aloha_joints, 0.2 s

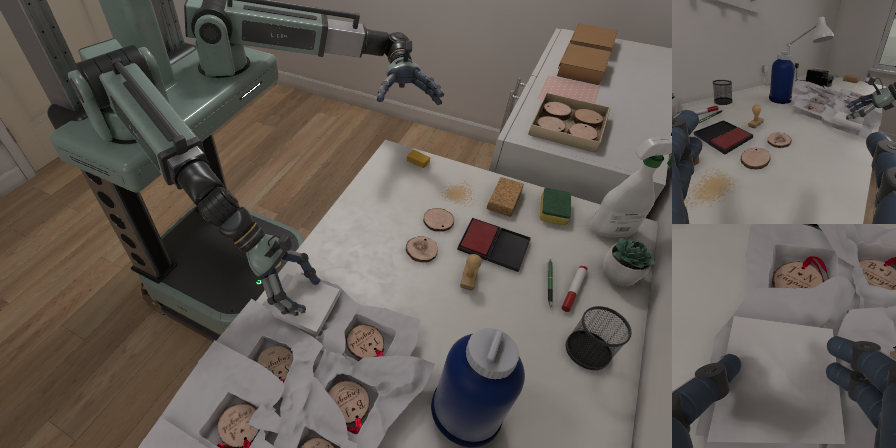R joints 21 76 7 28 -35 42, 613 -313 65, 72 1 -69, 12 -99 11, 67, tips 0 -43 145, 12 41 147, -12 42 147. L joints 33 78 88 86 -90 -9, 596 236 218, 53 -84 -7, -84 -54 5, 126, tips 0 75 145, 12 -74 147, -12 -74 147. Torso joints 569. Camera 955 -749 846, -35 59 -73, 87 49 -3
[0.578, 1.365, 0.088, 1.500, -1.570, -0.157, 1.00, 0.000, 0.075, 0.145, 0.012, -0.074, 0.147, -0.012, -0.074, 0.147, 0.363, 1.325, 0.007, 0.485, -0.613, 0.742, 0.53, 0.000, -0.043, 0.145, 0.012, 0.041, 0.147, -0.012, 0.042, 0.147, 0.569]

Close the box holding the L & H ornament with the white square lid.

[0.577, 1.365, 0.088, 1.499, -1.569, -0.156, 1.00, 0.000, 0.075, 0.145, 0.012, -0.074, 0.147, -0.012, -0.074, 0.147, 0.358, 1.306, 0.008, 0.488, -0.597, 0.736, 0.54, 0.000, -0.044, 0.146, 0.012, 0.042, 0.147, -0.012, 0.042, 0.147, 0.569]
